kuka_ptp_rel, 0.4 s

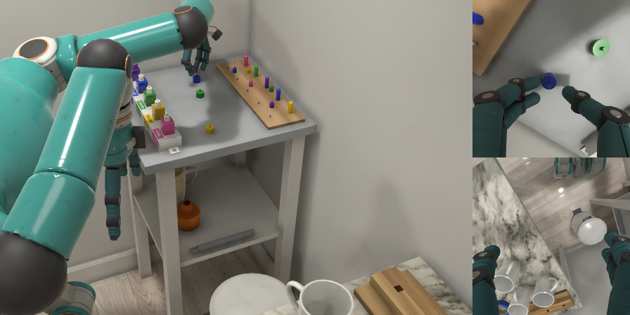R joints 135 81 -57 126 131 -106 -5, 331 -184 241, 0 0 -100, 0 100 0, 126, tips 0 -75 146, 12 74 147, -12 74 147. L joints 127 37 108 88 -102 -85 -35, 395 608 47, 0 -1 -100, -47 -88 1, 27, tips 0 22 145, 12 -22 147, -12 -22 147. Torso joints 360. Base. Camera 504 -875 847, 1 80 -60, 100 0 2

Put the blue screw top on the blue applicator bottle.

L: PTP_REL {A1 -0.34, A2 -0.14, A3 0.26, A4 -0.01, A5 0.46, A6 0.16, A7 1.78}
L: GRIP(26.8)
